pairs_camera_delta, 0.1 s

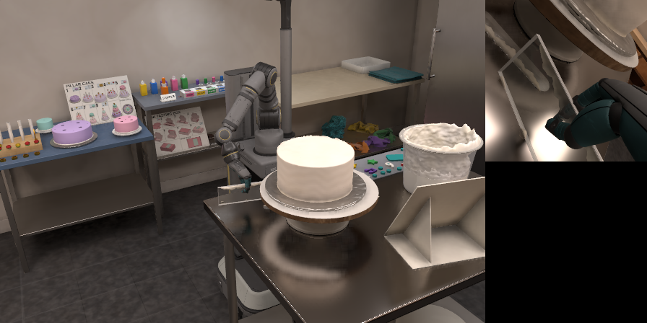R 6 107 1760, 2 89 45, 61 35 -72, 0, tips 23 35 102, 18 49 107, 4 43 103. Base. Camera 895, -4 -91 -42

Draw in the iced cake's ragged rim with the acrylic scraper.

position x=+0 y=+0 z=+0 grip=+22 thumb thumb_x=-2 thumb_y=-24 thumb_z=+2 index index_x=+0 index_y=+4 index_z=+0 middle middle_x=+0 middle_y=+9 middle_z=+3 | base forward=+0 left=+0 turn_left=+0.0
